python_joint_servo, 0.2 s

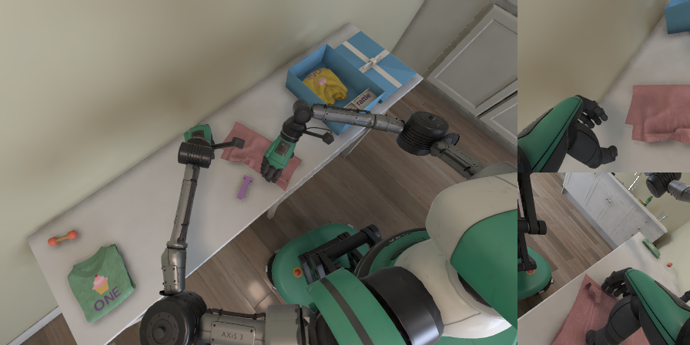R joints 77 10 -74 73 100 -76 -67, 456 108 16, -3 4 -100, -53 85 5, 74, tips 15 -1 123, 21 88 125, 4 88 125, -13 88 122, -27 89 109. L joints 74 66 -63 101 65 -58 26, 596 290 88, 4 -2 -100, -98 19 -4, 46, tips 15 -16 125, 21 -77 126, 4 -78 125, -13 -78 122, -27 -80 109. Torso joints 197. Base. Camera 236 293 759, 30 -15 -94, -42 -91 1
right.servo_j([1.335, 0.180, -1.284, 1.266, 1.754, -1.333, -1.177])
right.gripper.move(0.074)
right.move_thumb(0.015, -0.001, 0.123)
right.move_index(0.021, 0.088, 0.125)
right.move_middle(0.004, 0.088, 0.125)
right.move_ring(-0.013, 0.088, 0.122)
right.move_little(-0.027, 0.089, 0.109)
left.servo_j([1.292, 1.152, -1.100, 1.762, 1.133, -1.009, 0.445])
left.gripper.move(0.046)
left.move_thumb(0.015, -0.016, 0.125)
left.move_index(0.021, -0.077, 0.126)
left.move_middle(0.004, -0.078, 0.125)
left.move_ring(-0.013, -0.078, 0.122)
left.move_little(-0.027, -0.080, 0.109)
torso.move(0.197)
base.move(0.000, 0.000, 0.000)

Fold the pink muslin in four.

right.servo_j([1.333, 0.174, -1.290, 1.270, 1.745, -1.326, -1.169])
right.gripper.move(0.082)
right.move_thumb(0.015, -0.006, 0.123)
right.move_index(0.021, 0.092, 0.125)
right.move_middle(0.004, 0.092, 0.125)
right.move_ring(-0.013, 0.093, 0.122)
right.move_little(-0.028, 0.094, 0.107)
left.servo_j([1.292, 1.151, -1.100, 1.761, 1.133, -1.009, 0.445])
left.gripper.move(0.047)
left.move_index(0.021, -0.077, 0.125)
left.move_little(-0.027, -0.081, 0.109)
